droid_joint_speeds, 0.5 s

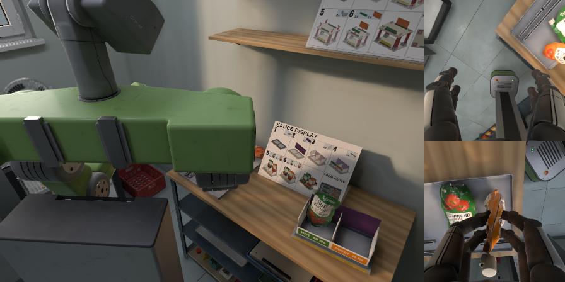R joints -9 41 5 53 137 123 8, 642 -109 139, 0 0 -100, -75 67 0, 3, tips 18 -8 144, 18 11 144, -18 9 145, -18 -10 144. L joints -3 21 67 22 125 141 -142, 612 173 279, 0 0 -100, 0 -100 0, 126, tips 18 74 147, 18 -74 147, -18 -74 147, -18 74 147. Torso joints 828. Base. Camera -360 -237 931, 83 11 -54, 9 -99 -5

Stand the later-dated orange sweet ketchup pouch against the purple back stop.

[0.07, -0.27, 0.40, 0.24, -0.43, 0.64, -0.50, 1.00, 0.000, 0.000, 0.000, 0.000, -0.004, 0.001, 0.000, 0.000, 0.000, 0.000, 0.002, -0.001, 0.00, -0.01, 0.02, 0.00, -0.01, 0.01, 0.00, 0.00, 0.000, 0.000, 0.000, 0.000, 0.000, 0.000, 0.000, 0.000, 0.000, 0.000, 0.000, 0.000, 0.000, 0.000, 0.000, 0.000]
